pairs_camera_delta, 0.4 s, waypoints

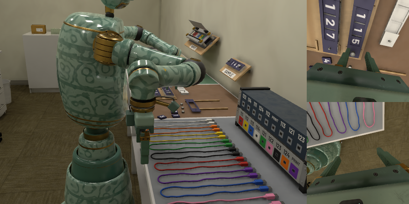R -32 132 795, -3 94 34, 15 34 -93, 110. L 110 -89 1691, -3 94 35, 99 -2 14, 45. Base. Camera 557, 3 -94 -34

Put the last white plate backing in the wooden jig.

R: position x=+0 y=+0 z=+0 | L: position x=+76 y=-33 z=+137 rotation rx=-0.1 ry=-0.8 rz=-0.4 grip=+14 | base forward=+0 left=+0 turn_left=+0.0
